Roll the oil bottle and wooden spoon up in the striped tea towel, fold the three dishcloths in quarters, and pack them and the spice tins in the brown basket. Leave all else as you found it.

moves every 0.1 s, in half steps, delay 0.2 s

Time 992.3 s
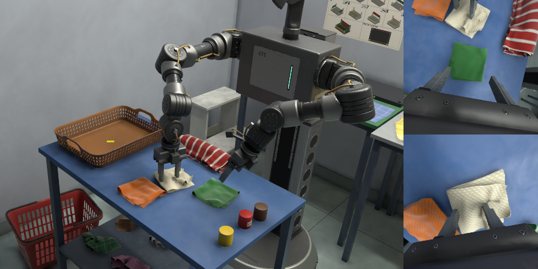C528 R485735602500600500586500551054e480640658 L538714582463590524561504579090e618626549

R500506500
hold
hold
R500502500
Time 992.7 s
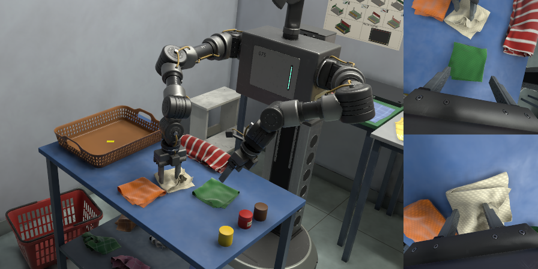C528 R485737602500600500586500551054e480642658 L538714582463590524561504579090e618626549

hold
R500502500502500496500
R500502500504500493500
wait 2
R500502500501500498500
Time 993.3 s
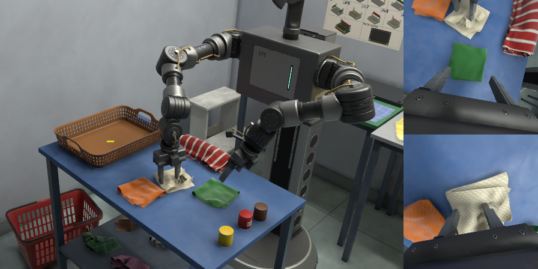C528 R485737602502600501586497551054e481642657 L538714582463590524561504579090e618626549

hold
hold
hold
hold
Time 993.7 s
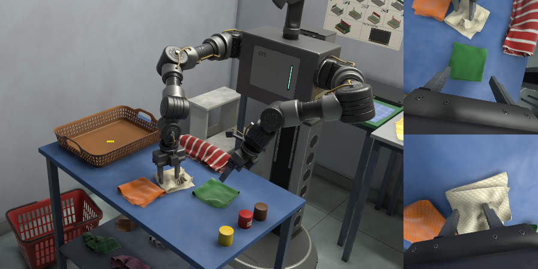C528 R485737602503600502586496551054e481642657 L538714582463590524561504579090e618626549

hold
R502502501500500500508
R505502503
R505502503501500498500
R504502502
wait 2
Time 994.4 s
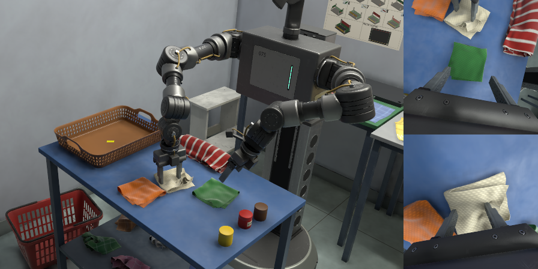C528 R486737603504600502586496551062e481642657 L538714582463590524561504579090e618626549

R501502503500500500508
R504502505
R505502503
R504502502501500498500
hold
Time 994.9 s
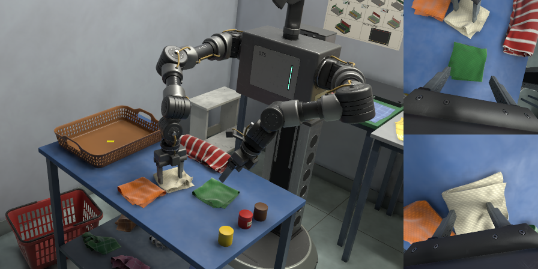C528 R486737603503600502586496551070e481642658 L538714582463590524561504579090e618626549

hold
R504502502501500498508
R507502504
R507502504
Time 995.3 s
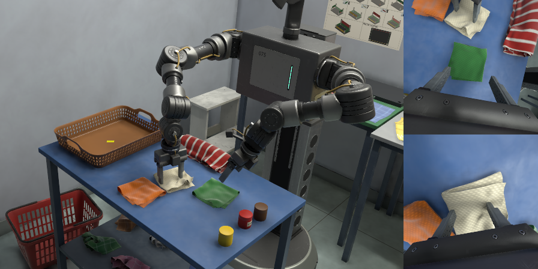C528 R487737603504600502586496551070e481642658 L538714582463590524561504579090e618626549

R503502504501500498497
hold
hold
R502502501500500500500
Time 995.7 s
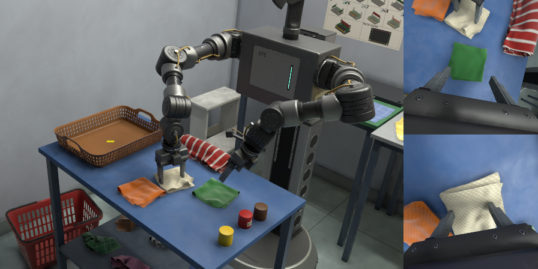C528 R488737604504600503586495551076e480642658 L538714582463590524561504579090e618626549

hold
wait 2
R499502502500500500503
R499502502498500504500
R500504500
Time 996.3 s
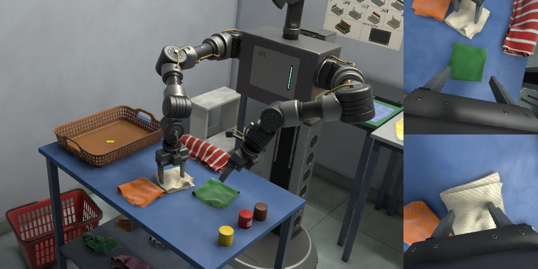C528 R488737604504600502586496551076e480642658 L538714582463590524561504579090e618626549

R500502500499500502500
hold
R500502500500500500497
hold
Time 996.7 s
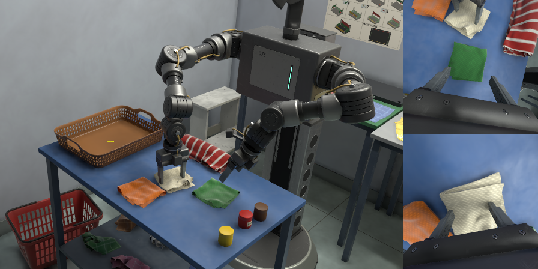C528 R488737604502600501586498551079e480642658 L538714582463590524561504579090e618626549

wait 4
R500504500
R500506500500500500503
hold
hold
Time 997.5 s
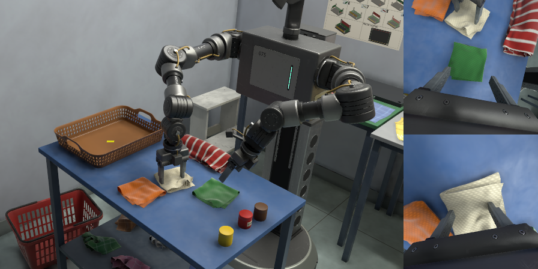C528 R488737604501600501586498551076e480642658 L538714582463590524561504579090e618626549

R500506500501500498497
R500506500501500498490
hold
R501506503500500500509
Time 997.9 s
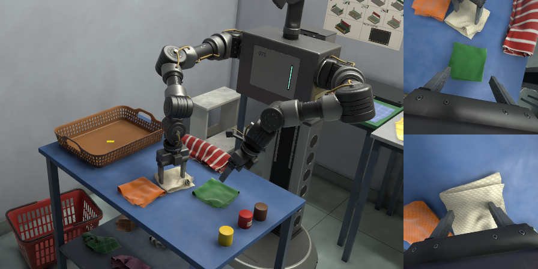C528 R488737604501600501586498551076e480642658 L538714582463590524561504579090e618626549

hold
hold
R500506500
hold
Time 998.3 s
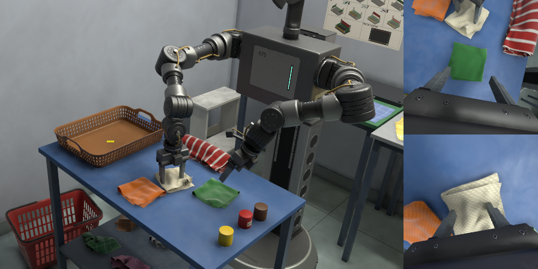C528 R488737604501600501586499551075e480642658 L538714582463590524561504579090e618626549

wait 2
R500506500501500498490
R500506500501500498490
R500506500500500500490
R500508500500500500490
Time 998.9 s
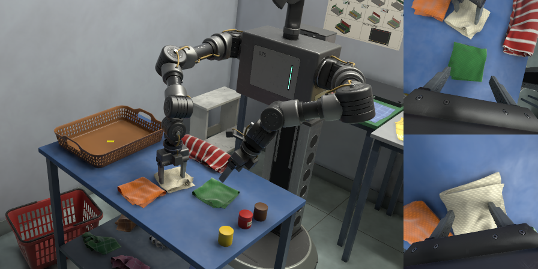C528 R488737604501600501586498551078e480642658 L538714582463590524561504579090e618626549

R499506502
R499506502501500498490
hold
R500506500500500500509
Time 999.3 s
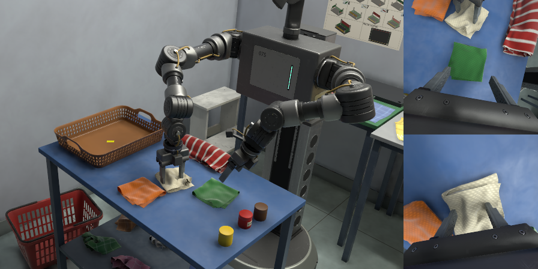C528 R488737604501600501586499551065e480642658 L538714582463590524561504579090e618626549

hold
hold
hold
hold
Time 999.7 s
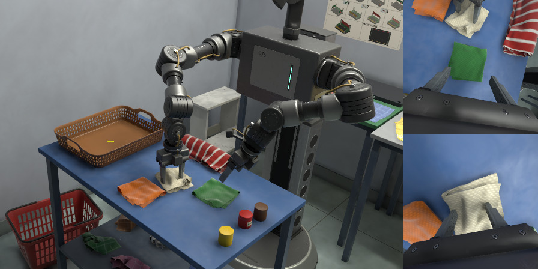C528 R488737604501600501586499551065e480642658 L538714582463590524561504579090e618626549

hold
R499506502501500498490
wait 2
R500508500
hold
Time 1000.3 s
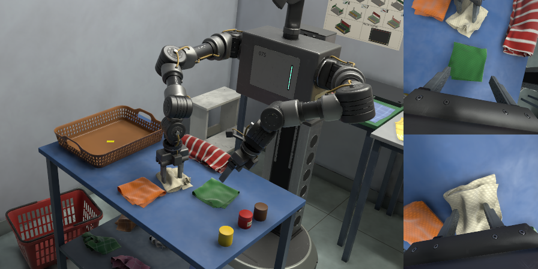C528 R488737604502600501586498551055e480642658 L538714582463590524561504579090e618626549

R502506501
hold
hold
hold
R500506500500500500490
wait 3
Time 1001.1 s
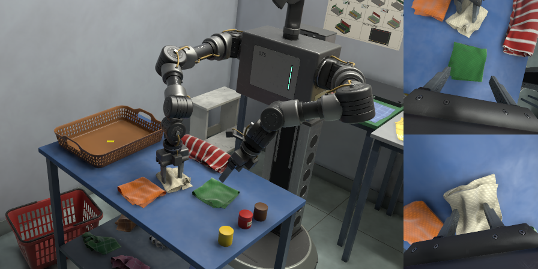C528 R488737604501600501586498551055e480642658 L538714582463590524561504579090e618626549

hold
hold
R499508502
hold
hold
R500506500
hold
hold
R499506502500500500490
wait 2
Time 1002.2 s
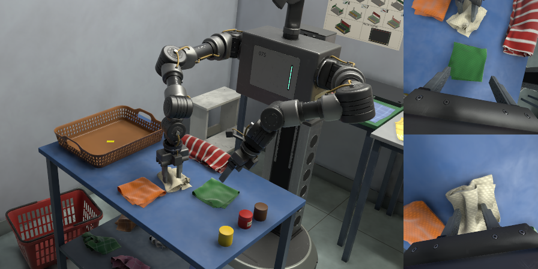C528 R488737604501600501586498551046e480642658 L538714582463590524561504579090e618626549

hold
R500508500
hold
R500506500
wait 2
R500506500500498500490
hold
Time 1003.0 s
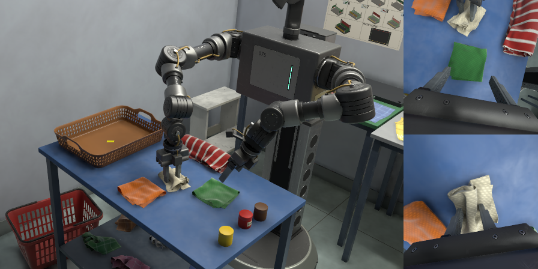C528 R488737604501600501586498551036e480642658 L538714582463590524561504579090e618626549

hold
hold
R499506502500500500497
hold
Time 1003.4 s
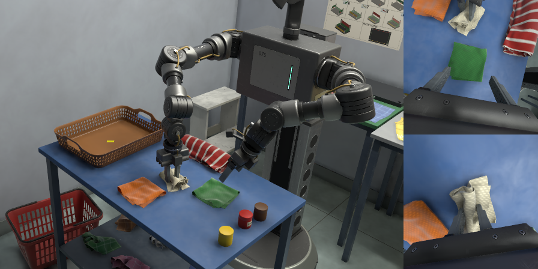C528 R488737604501600501586498552027e480642658 L538714582463590524561504579090e618626549

hold
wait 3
R498504499500502500493
hold
R499506502500500500493
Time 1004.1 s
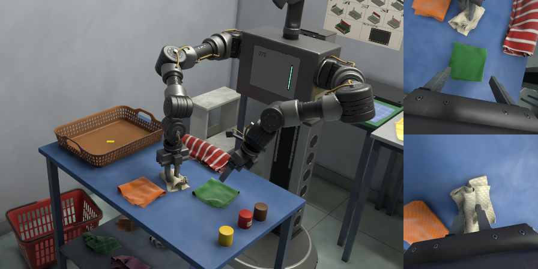C528 R488737604502600501586498551025e480642658 L538714582463590524561504579090e618626549

hold
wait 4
R498506499500500500491
R497504501500500500491
R499504502500500500491
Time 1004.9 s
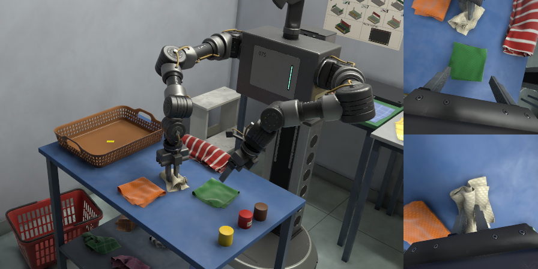C528 R488737604502600501586498551019e480642659 L538714582463590524561504579090e618626549

R497504501500500500494
R498504499500500500494
R498504499500500500494
R500504500500500500495
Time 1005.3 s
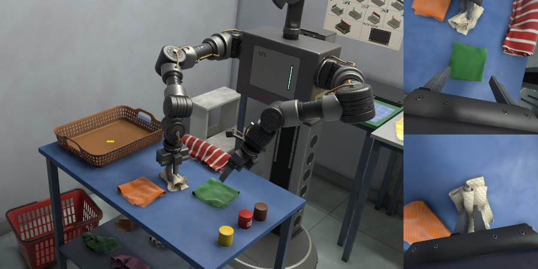C528 R488737604502600501586498551012e480642659 L538714582463590524561504579090e618626549

R499504502500500500495
R497504501499500502495
R497504501
hold
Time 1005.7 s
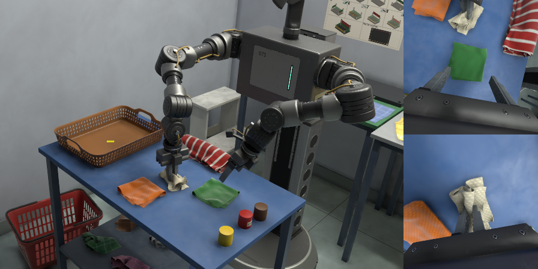C528 R488737604502600501586498551009e480642659 L538714582463590524561504579090e618626549

R498502499
hold
hold
hold
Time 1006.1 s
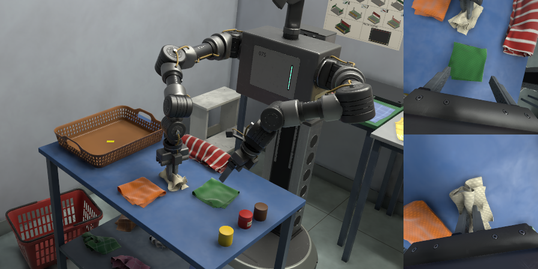C528 R488737604502600501586498551008e479642659 L538714582463590524561504579090e618626549

hold
R500488500
R500476500
R499468502501500503500
R500466500
R500464500499500502500
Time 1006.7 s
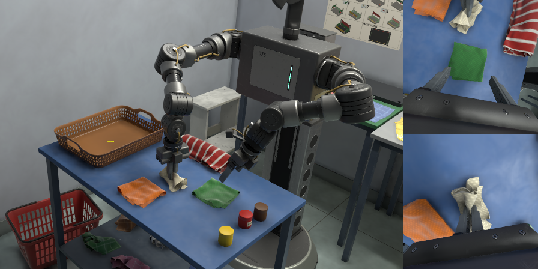C528 R488734604502600500586498551006e479640659 L538714582463590524561504579090e618626549

R500468500
R500480500
hold
hold
